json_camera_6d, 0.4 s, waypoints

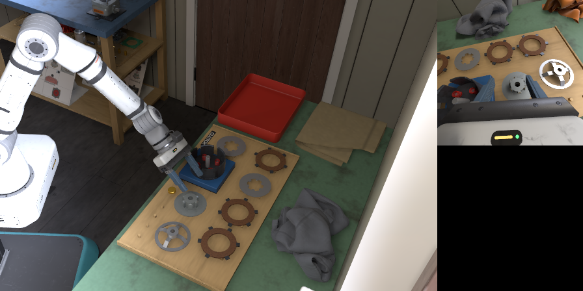R -83 104 1477, 56 80 21, -57 56 -61, 68. Base. Camera 1188, 5 -73 -68
{"arm": {"position": [-0.083, 0.104, 1.477], "rotation": [0.603, -0.221, -0.766, -0.567, 0.557, -0.607], "gripper": 0.068}, "base": [0.000, 0.000, 0.000]}

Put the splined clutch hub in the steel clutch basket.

{"arm": {"position": [-0.096, 0.127, 1.478], "rotation": [0.628, -0.304, -0.717, -0.460, 0.598, -0.656], "gripper": 0.068}, "base": [0.000, 0.000, 0.000]}
